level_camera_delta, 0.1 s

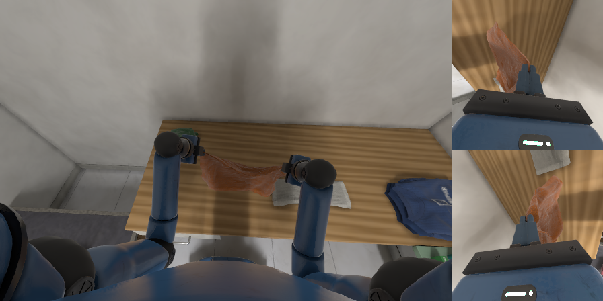R 226 597 342, -4 84 54, -24 52 -82, 3. L -102 597 419, 27 84 47, 15 -52 84, 4. Base. Head 3 54. Camera 1758, 0 81 58, 100 0 0

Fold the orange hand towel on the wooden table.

R494504499500495501499 L488504486499495499502 B500500500 E500500
